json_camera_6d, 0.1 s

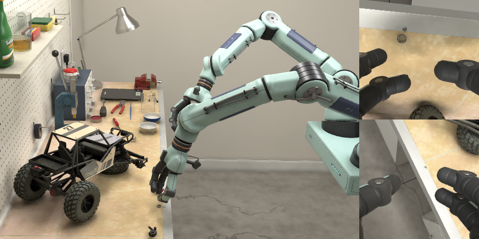R 14 36 1922, -44 89 -16, -87 -37 32, 45, tips 0 -35 177, 15 32 178, -15 33 178. L -68 243 1595, -39 88 27, 22 37 -90, 43, tips 0 29 158, 15 -51 178, -15 -21 160. Camera 860, 4 -93 -36
{"right": {"position": [0.014, 0.036, 1.922], "rotation": [-0.225, -0.280, -0.933, -0.871, -0.372, 0.322], "gripper": 0.045, "thumb": [0.000, -0.035, 0.177], "index": [0.015, 0.032, 0.178], "middle": [-0.015, 0.033, 0.178]}, "left": {"position": [-0.068, 0.243, 1.595], "rotation": [0.895, 0.292, 0.337, 0.217, 0.374, -0.902], "gripper": 0.043, "thumb": [0.000, 0.029, 0.158], "index": [0.015, -0.051, 0.178], "middle": [-0.015, -0.021, 0.160]}}

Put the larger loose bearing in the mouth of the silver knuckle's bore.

{"right": {"position": [0.014, 0.036, 1.922], "rotation": [-0.225, -0.281, -0.933, -0.871, -0.371, 0.322], "gripper": 0.045, "thumb": [0.000, -0.035, 0.177], "index": [0.015, 0.033, 0.178], "middle": [-0.015, 0.033, 0.178]}, "left": {"position": [-0.070, 0.245, 1.601], "rotation": [0.911, 0.233, 0.341, 0.235, 0.386, -0.892], "gripper": 0.041, "thumb": [0.000, 0.027, 0.159], "index": [0.015, -0.051, 0.178], "middle": [-0.015, -0.020, 0.160]}}
